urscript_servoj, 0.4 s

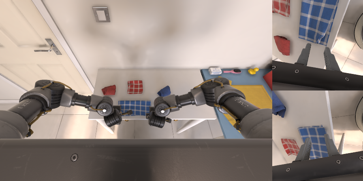R joints 53 15 -114 99 -51 -67 74, 385 -105 843, 45 -1 -89, -89 1 -45, 36. L joints 51 19 -112 100 -44 -67 63, 393 116 843, 45 -1 -89, -89 1 -45, 35. Torso joints 944. Base. Head 0 60. Camera 116 0 1623, 50 0 -87, 0 -100 0
servoj([0.9196, 0.2628, -1.9964, 1.7334, -0.8979, -1.1711, 1.2940]) # right
rq_move(173) # right
servoj([0.8979, 0.3362, -1.9564, 1.7487, -0.7646, -1.1666, 1.0942]) # left
rq_move(173) # left
set_torso([0.944])
set_base([0.000, 0.000, 0.0000])
set_head([-0.0004, 1.0463])

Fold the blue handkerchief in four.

servoj([0.9206, 0.2700, -1.9706, 1.7398, -0.9364, -1.1555, 1.3047]) # right
rq_move(166) # right
servoj([0.8908, 0.3456, -1.9180, 1.7579, -0.8172, -1.1577, 1.1086]) # left
rq_move(166) # left
set_base([0.000, 0.000, 0.0002])
